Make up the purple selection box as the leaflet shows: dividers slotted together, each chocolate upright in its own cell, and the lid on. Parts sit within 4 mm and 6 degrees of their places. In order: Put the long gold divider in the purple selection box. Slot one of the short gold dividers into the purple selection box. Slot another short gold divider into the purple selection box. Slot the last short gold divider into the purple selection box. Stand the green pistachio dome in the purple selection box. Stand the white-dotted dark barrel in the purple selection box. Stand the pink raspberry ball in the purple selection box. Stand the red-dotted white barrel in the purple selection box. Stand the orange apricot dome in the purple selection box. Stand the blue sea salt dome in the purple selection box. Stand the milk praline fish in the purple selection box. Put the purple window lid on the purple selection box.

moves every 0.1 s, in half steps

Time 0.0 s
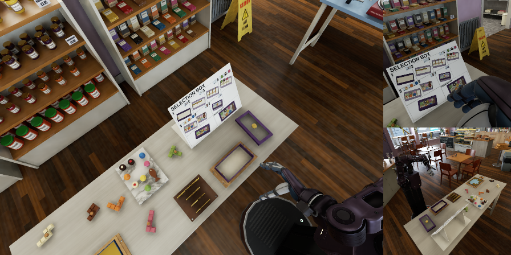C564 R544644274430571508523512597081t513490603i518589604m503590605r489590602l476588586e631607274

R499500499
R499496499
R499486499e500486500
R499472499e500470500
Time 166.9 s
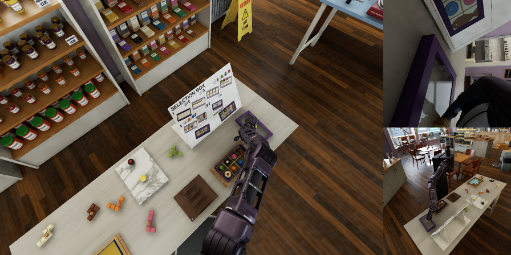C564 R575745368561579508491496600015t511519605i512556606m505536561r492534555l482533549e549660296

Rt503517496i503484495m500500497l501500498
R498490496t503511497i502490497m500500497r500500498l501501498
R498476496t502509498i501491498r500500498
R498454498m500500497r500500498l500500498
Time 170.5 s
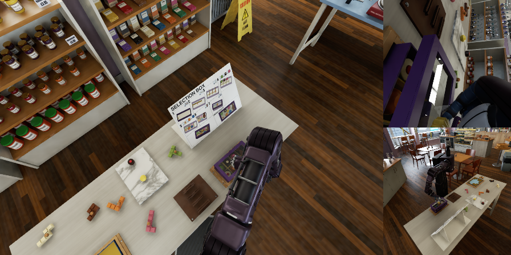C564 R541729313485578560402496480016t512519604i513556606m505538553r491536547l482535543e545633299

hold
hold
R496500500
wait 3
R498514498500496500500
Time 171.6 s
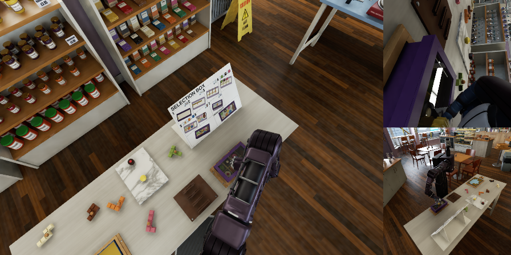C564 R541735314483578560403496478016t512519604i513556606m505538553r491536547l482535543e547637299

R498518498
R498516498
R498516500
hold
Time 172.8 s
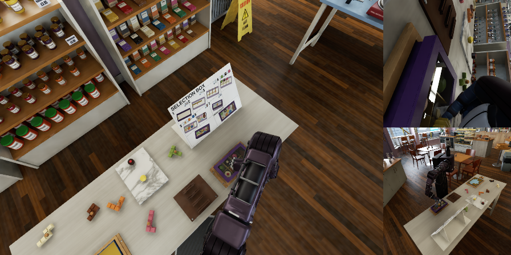C564 R541738313484578560403496478018t510517604i512558606m505538553r491536547l482535543e548641298

Rt501490500i501512500m500499502r500500501l500500501
Rt503489500i501513499m500500505r501497503l500498504
Rt504490500i501512499m500500505r500498505l500499503
Rt505493500m500500505r500499503l501498504
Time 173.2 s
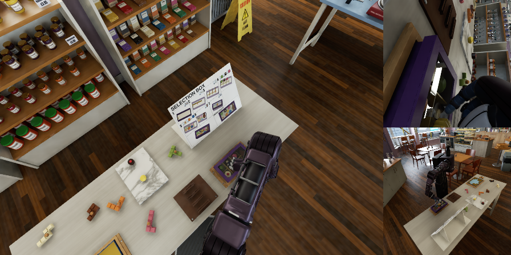C564 R541738313484578560403496478033t510508604i513571605m505537558r492533551l482534546e548641298

R498494500t505494500i500499500m500500504r500500502l501499503
R500480500t506496500i500496500m500499504r500500502l501499503
R500462498
R498446498t500504500m500500501r500500502
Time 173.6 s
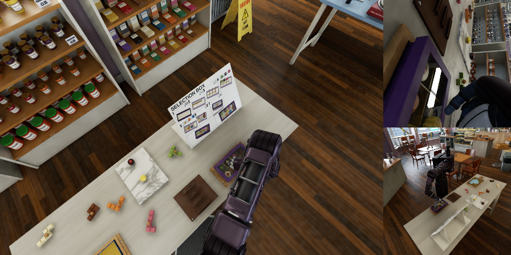C564 R541735314484579560403496478036t515504604i513569605m505536562r492533553l482533549e547638299

R496436498t498506500r500500502l500500501
R496432498e497438490
R496436500t498503500e505438482
R498448500e509448481
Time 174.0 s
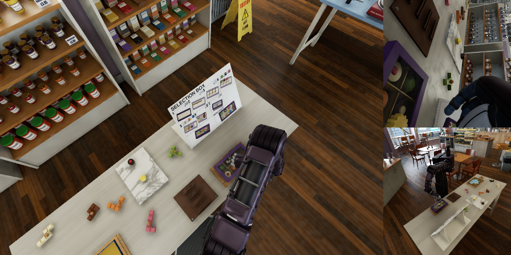C564 R540721313484578560402497478030t513510604i513568605m505537562r492533555l482533550e545626297

R500466498e507468486
hold
hold
hold
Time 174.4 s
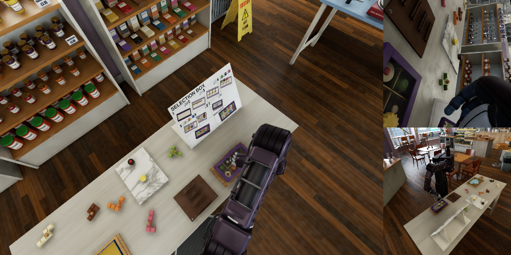C564 R541719313484579560403496478030t512510604i513568605m505537562r492533555l482533550e546622295

hold
hold
hold
hold
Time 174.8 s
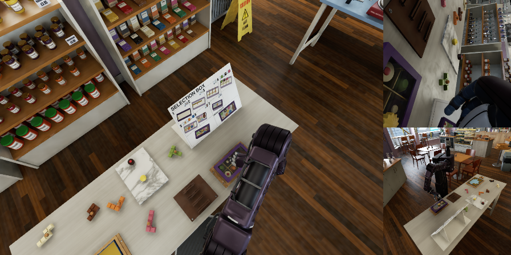C564 R541719313484578560403496478030t512510604i513568605m505537562r492533555l482533550e546622295

hold
hold
hold
hold
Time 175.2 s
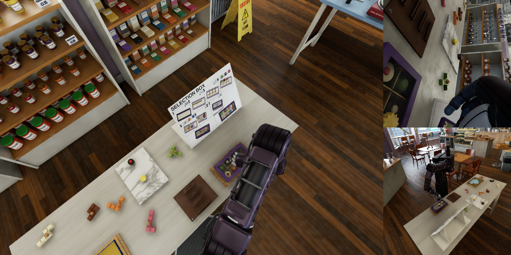C564 R541719313484578560403496478030t512510604i513568605m505537562r492533555l482533550e546622295

done
